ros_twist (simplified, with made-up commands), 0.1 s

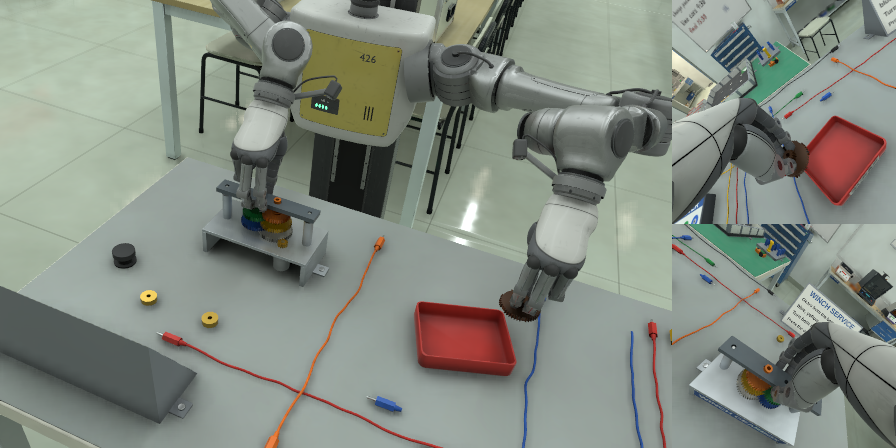R 587 -18 118, 0 1 -100, 100 -7 0, 23, tips 16 32 134, 25 72 135, 6 71 135, -11 47 60. L 673 403 128, 0 0 -100, -100 10 0, 9, tips 16 -37 134, 26 -63 136, 7 -61 135, -11 -46 63. Camera 1286 244 648, -78 -15 -61, -27 96 11

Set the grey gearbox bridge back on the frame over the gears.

right_twist: {linear: {x: -0.009, y: -0.005, z: -0.013}, angular: {x: 0.00, y: 0.00, z: 0.00}}
right_gripper: {position: 0.009}
right_thumb: {thumb_x: 0.000, thumb_y: 0.000, thumb_z: 0.000}
right_index: {index_x: 0.000, index_y: 0.000, index_z: 0.000}
right_middle: {middle_x: 0.000, middle_y: 0.000, middle_z: 0.000}
right_ring: {ring_x: 0.000, ring_y: 0.000, ring_z: 0.000}
left_twist: {linear: {x: 0.000, y: 0.000, z: 0.000}, angular: {x: 0.00, y: 0.00, z: 0.00}}
left_gripper: {position: 0.000}
left_thumb: {thumb_x: 0.000, thumb_y: 0.000, thumb_z: 0.000}
left_index: {index_x: 0.000, index_y: 0.000, index_z: 0.000}
left_middle: {middle_x: 0.000, middle_y: 0.000, middle_z: 0.000}
left_ring: {ring_x: 0.000, ring_y: 0.000, ring_z: 0.000}
